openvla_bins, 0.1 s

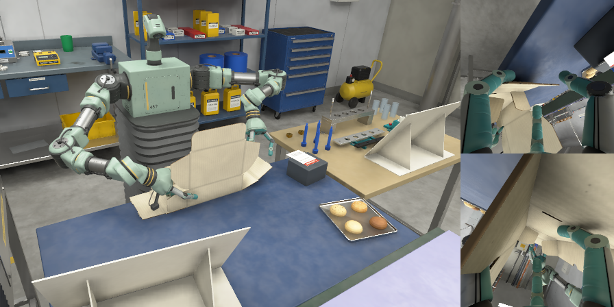R -146 126 1268, 75 30 59, -43 -46 78, 78, tips 0 -48 147, 39 23 146, -41 24 147. L 117 2 1465, 12 97 -19, 99 -10 14, 81, tips 0 48 147, 43 -24 147, -42 -24 147. Base. Camera 764, 4 -88 -47

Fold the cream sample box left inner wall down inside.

128 128 128 128 128 128 190 128 128 128 128 128 128 128 128 128 127 124 125 129 112 127 144 128 128 128 128 128 128 128 128 128 128 128 128
